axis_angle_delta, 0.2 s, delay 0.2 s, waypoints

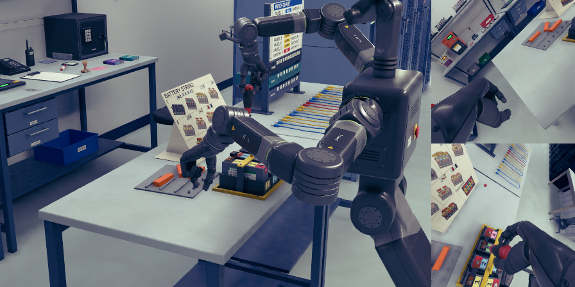R 495 -229 310, 7 30 -95, -20 -93 -31, 34, tips 15 21 125, 24 70 125, 6 71 126, -10 43 56, -22 42 51. L 366 372 201, 0 0 -100, -99 17 0, 6, tips 16 -32 124, 16 -62 126, 6 -43 74, -10 -40 66, -22 -39 59. Base. Camera -306 1658 792, 42 -85 -31, -90 -44 0

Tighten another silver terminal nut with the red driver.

right position: 0.1 0.1 0.0; rotation: 0.00 0.00 1.00 50.7; gripper: 3.8; thumb: 0.0 -0.2 0.0; index: 0.0 0.3 0.0; middle: 0.0 0.3 0.0; ring: 0.0 -0.2 0.5; little: 0.0 -0.2 0.5
left position: 0.0 0.0 0.0; gripper: 0.5; thumb: 0.0 0.0 0.0; index: 0.0 0.0 0.0; middle: 0.0 0.0 0.0; little: 0.0 0.0 -0.1
base: 0.0 0.0 0.0
